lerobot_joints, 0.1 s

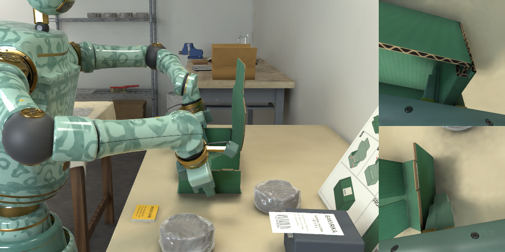R joints 81 61 -76 99 -103 63 9, 576 -248 24, 28 49 -83, 16 -87 -46, 0. L joints 104 29 -103 100 95 -86 -78, 574 111 21, 31 0 -95, -1 100 0, 9. Torso joints 211. Base. Camera 554 -1177 418, -3 97 -25, 100 3 0
{"right_j1.pos": 81.2, "right_j2.pos": 60.8, "right_j3.pos": -76.3, "right_j4.pos": 98.9, "right_j5.pos": -103.4, "right_j6.pos": 63.4, "right_j7.pos": 9.3, "right_grip.pos": 0, "left_j1.pos": 104.2, "left_j2.pos": 28.9, "left_j3.pos": -102.7, "left_j4.pos": 100.2, "left_j5.pos": 95.1, "left_j6.pos": -86.3, "left_j7.pos": -78.2, "left_grip.pos": 8, "t1.pos": 210.7, "forward.pos": 0.0, "left.pos": 0.0, "turn_left.pos": 0.0}

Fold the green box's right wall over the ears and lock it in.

{"right_j1.pos": 81.2, "right_j2.pos": 60.6, "right_j3.pos": -76.3, "right_j4.pos": 98.5, "right_j5.pos": -103.3, "right_j6.pos": 63.5, "right_j7.pos": 9.1, "right_grip.pos": 0, "left_j1.pos": 103.2, "left_j2.pos": 28.9, "left_j3.pos": -103.1, "left_j4.pos": 100.4, "left_j5.pos": 91.9, "left_j6.pos": -85.2, "left_j7.pos": -77.4, "left_grip.pos": 7, "t1.pos": 210.1, "forward.pos": 0.0, "left.pos": 0.0, "turn_left.pos": 0.0}
